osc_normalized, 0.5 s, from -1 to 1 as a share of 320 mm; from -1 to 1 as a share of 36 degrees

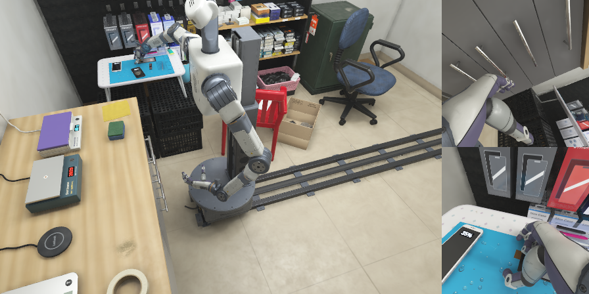R 384 -896 756, 54 0 -84, -2 -100 -1, 43, tips 15 7 119, 15 87 120, 6 43 75, -10 40 66, -21 39 60. L 199 106 577, 8 -99 11, -99 -6 14, 96, tips 15 12 123, 21 -106 124, 4 -106 125, -13 -107 122, -28 -104 102. Base. Camera 346 1077 1756, -21 -67 -72, -95 30 0

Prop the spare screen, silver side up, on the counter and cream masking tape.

[-0.130, -0.016, -0.014, -0.001, 0.001, 0.012, 0.10, 0.000, 0.000, 0.000, 0.000, 0.000, 0.000, 0.000, 0.000, 0.000, 0.000, 0.000, 0.000, 0.000, 0.000, 0.000, 0.000, 0.001, 0.000, 0.000, 0.000, 0.000, -1.00, 0.000, 0.000, 0.000, 0.000, 0.000, 0.000, 0.000, 0.000, 0.000, 0.000, 0.000, 0.000, 0.000, 0.000, 0.000, 0.000, 0.000, 0.000]
